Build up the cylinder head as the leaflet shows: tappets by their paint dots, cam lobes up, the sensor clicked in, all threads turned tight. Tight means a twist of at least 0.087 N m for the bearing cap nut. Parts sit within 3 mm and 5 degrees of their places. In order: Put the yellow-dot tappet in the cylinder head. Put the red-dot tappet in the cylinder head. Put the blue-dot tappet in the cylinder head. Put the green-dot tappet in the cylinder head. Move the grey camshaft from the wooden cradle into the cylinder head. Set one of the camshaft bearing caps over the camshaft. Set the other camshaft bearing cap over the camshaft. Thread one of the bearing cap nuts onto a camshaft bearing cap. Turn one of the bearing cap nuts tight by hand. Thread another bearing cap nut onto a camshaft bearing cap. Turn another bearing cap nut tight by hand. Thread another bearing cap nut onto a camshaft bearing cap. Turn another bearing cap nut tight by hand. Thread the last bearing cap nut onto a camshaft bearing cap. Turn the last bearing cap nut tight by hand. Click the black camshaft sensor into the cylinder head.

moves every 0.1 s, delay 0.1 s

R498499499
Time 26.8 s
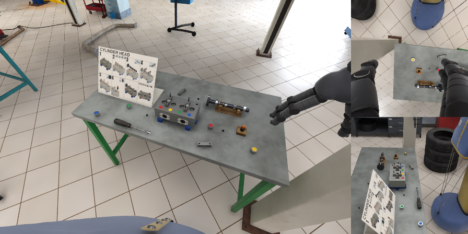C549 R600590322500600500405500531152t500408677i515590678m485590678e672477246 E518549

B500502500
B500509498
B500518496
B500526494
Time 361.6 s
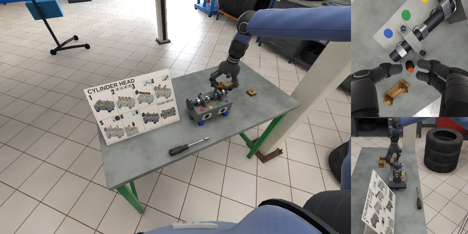C549 R567644434490599505406489533029t500473659i515525660m485526660e646533351 E488549

R491457474497500494500
R491460472496500494500
R491463473496500495500
R492470478497500496500e493477499
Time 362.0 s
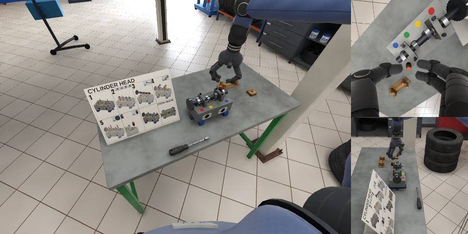C549 R564628426496600503406495533029t500474659i515525660m485525660e645523351 E488549

R494480485e493476498
R496489492e495485499
Re498497501
hold
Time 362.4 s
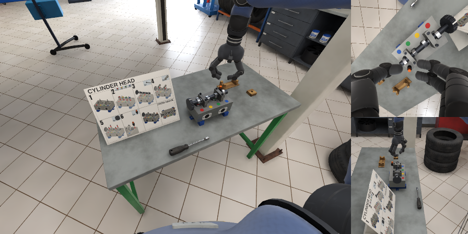C549 R562618418500600501406500533029t500474659i515525660m485525660e643514349 E488549

hold
hold
hold
hold
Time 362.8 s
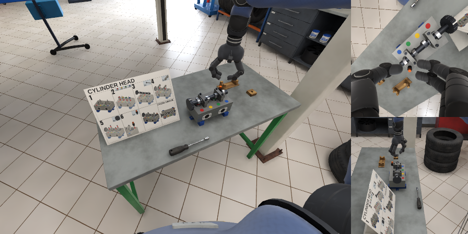C549 R562618418500600500406500533029t500474659i515525660m485525660e643514349 E488549

hold
hold
hold
hold
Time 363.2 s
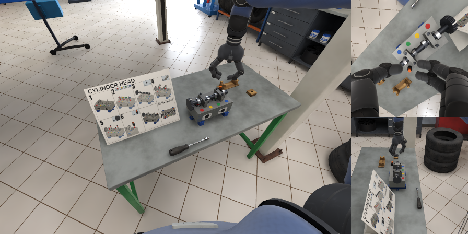C549 R562618418500600500406500533029t500474659i515525660m485525660e643514350 E488549

hold
hold
hold
hold
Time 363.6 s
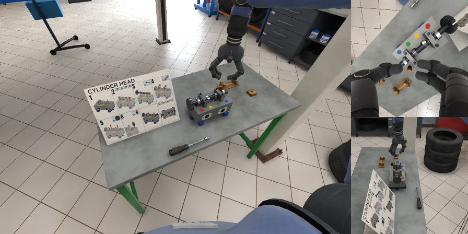C549 R562618418500600500406500533029t500474659i515525660m485525660e643514350 E488549

done
